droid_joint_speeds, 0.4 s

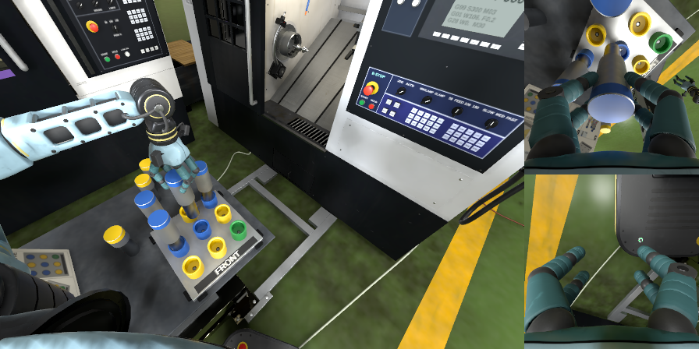R joints 8 15 -114 31 6 -14 17, 87 -234 509, 0 0 -100, 0 100 0, 63, tips 19 -40 131, 19 40 131, -19 40 131, -19 -40 131. L joints 88 76 -88 114 -87 96 -50, 397 338 1079, -12 1 -99, 5 -100 -1, 30, tips 19 23 130, 19 -23 130, -19 -23 130, -19 23 130. Torso joints 812. Base. Head 17 49. Camera 128 25 1509, 63 19 -75, 30 -96 0

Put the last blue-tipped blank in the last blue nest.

[0.00, 0.01, 0.00, 0.02, 0.00, -0.01, 0.00, 0.43, 0.000, 0.000, 0.000, 0.000, 0.000, 0.000, 0.000, 0.000, 0.000, 0.000, 0.000, 0.000, -0.02, -0.03, -0.12, 0.07, -0.05, -0.11, 0.05, 0.87, 0.000, 0.000, 0.000, 0.000, 0.000, 0.000, 0.000, 0.000, 0.000, 0.000, 0.000, 0.000, -0.001, 0.000, 0.000, 0.000, 0.00, 0.00]
